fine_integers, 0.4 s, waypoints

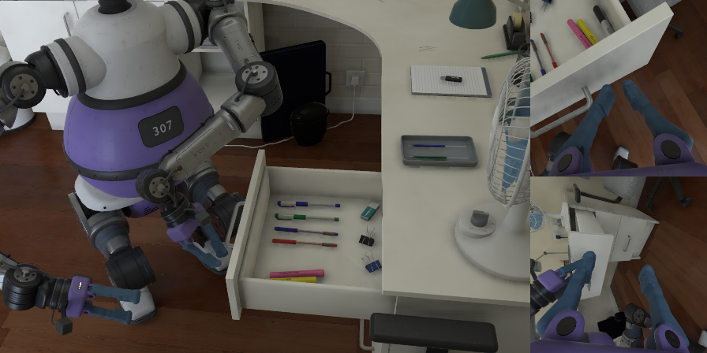R 498 -286 59, 51 75 -42, -30 -30 -91, 70. L 518 -78 82, 50 29 -82, 50 -86 0, 15. Camera 1260 -421 1000, -63 41 -65, 59 80 -6
49773,-28630,5870,-19021,6668,-3266,7010,51827,-7840,8196,-27552,-7411,-8690,1492

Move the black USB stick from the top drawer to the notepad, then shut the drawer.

49765,-28633,5868,-19020,6666,-3262,7010,54073,-5647,8274,-27563,-7409,-8676,1492
